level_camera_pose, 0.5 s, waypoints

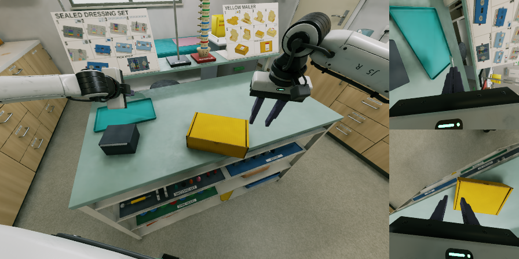R 220 324 358, 4 99 17, -97 0 25, 40. L -277 332 544, -7 59 81, -6 -81 58, 0. Base. Camera 506, 0 72 70, 100 0 0
R555581339504599517403500525040 L431583386493559581494419558000 B500500500

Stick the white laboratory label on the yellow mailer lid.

B559500499
